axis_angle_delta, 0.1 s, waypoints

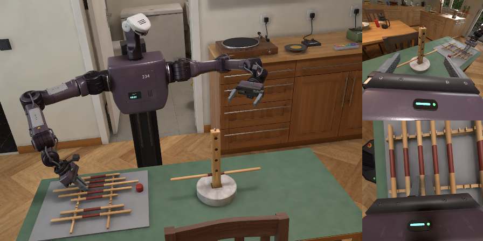R 461 -319 790, 5 51 -86, 100 -9 0, 10. L 430 427 1080, 70 -68 -23, -69 -72 0, 110. Base. Camera 1688 -64 1732, -87 14 -48, 20 98 -7

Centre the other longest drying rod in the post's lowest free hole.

right position: 0.8 3.9 6.0; rotation: 0.19 -0.98 -0.07 0.7; gripper: 0.0
left position: 0.0 0.0 0.0; rotation: 0.81 -0.58 0.05 0.5
base: 0.0 0.0 0.0
